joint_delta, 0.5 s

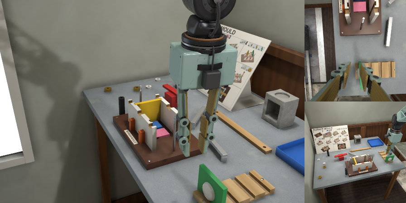R joints 14 49 78 1 53 -94, 926 -219 152, 0 1 -100, 99 -17 0, 32. Torso joints 123. Base. Camera 580 -729 571, 37 81 -45, 91 -41 0

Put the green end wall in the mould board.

R527539442496516374500
